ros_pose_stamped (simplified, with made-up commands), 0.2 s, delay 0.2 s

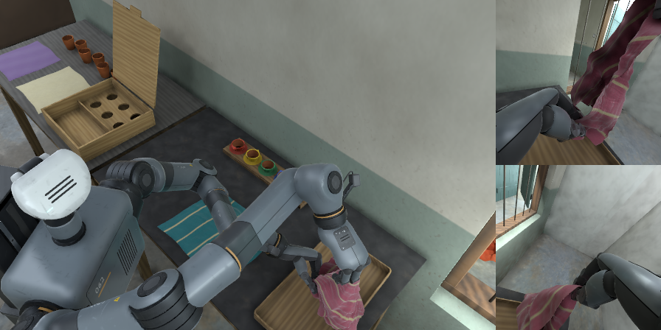R 633 69 1158, 4 4 -100, 65 -76 0, 0, tips 17 42 124, 24 53 126, 6 48 124, -13 47 121. L 589 121 957, 45 -58 -67, -79 -62 1, 0, tips 16 -41 125, 24 -52 125, 6 -50 126, -13 -47 121. Base. Camera 511 -396 1945, -13 67 -73, 98 20 0
right_pose: {position: {x: 0.6333, y: 0.0690, z: 1.1583}, orientation: {x: -0.939, y: -0.344, z: -0.023, w: 0.010}}
right_gripper: {position: 0.0000}
right_thumb: {thumb_x: 0.0169, thumb_y: 0.0424, thumb_z: 0.1236}
right_index: {index_x: 0.0240, index_y: 0.0529, index_z: 0.1255}
right_middle: {middle_x: 0.0056, middle_y: 0.0476, middle_z: 0.1245}
right_ring: {ring_x: -0.0126, ring_y: 0.0474, ring_z: 0.1210}
left_pose: {position: {x: 0.5890, y: 0.1214, z: 0.9570}, orientation: {x: 0.824, y: -0.398, z: 0.362, w: 0.179}}
left_gripper: {position: 0.0000}
left_thumb: {thumb_x: 0.0159, thumb_y: -0.0408, thumb_z: 0.1246}
left_index: {index_x: 0.0239, index_y: -0.0524, index_z: 0.1255}
left_middle: {middle_x: 0.0056, middle_y: -0.0503, middle_z: 0.1262}
left_ring: {ring_x: -0.0126, ring_y: -0.0475, ring_z: 0.1209}
base: {forward: 0.0000, left: 0.0000, turn_left: 0.000}

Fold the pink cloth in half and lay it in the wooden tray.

right_pose: {position: {x: 0.6161, y: 0.0628, z: 1.1482}, orientation: {x: -0.939, y: -0.343, z: -0.023, w: 0.011}}
right_thumb: {thumb_x: 0.0198, thumb_y: 0.0641, thumb_z: 0.1141}
right_index: {index_x: 0.0229, index_y: 0.0363, index_z: 0.1185}
right_middle: {middle_x: 0.0056, middle_y: 0.0413, middle_z: 0.1209}
right_ring: {ring_x: -0.0131, ring_y: 0.0481, ring_z: 0.1210}
left_pose: {position: {x: 0.6030, y: 0.1860, z: 0.9942}, orientation: {x: 0.797, y: -0.512, z: 0.268, w: 0.174}}
left_thumb: {thumb_x: 0.0195, thumb_y: -0.0665, thumb_z: 0.1141}
left_index: {index_x: 0.0228, index_y: -0.0377, index_z: 0.1189}
left_middle: {middle_x: 0.0056, middle_y: -0.0414, middle_z: 0.1217}
left_ring: {ring_x: -0.0121, ring_y: -0.0475, ring_z: 0.1209}
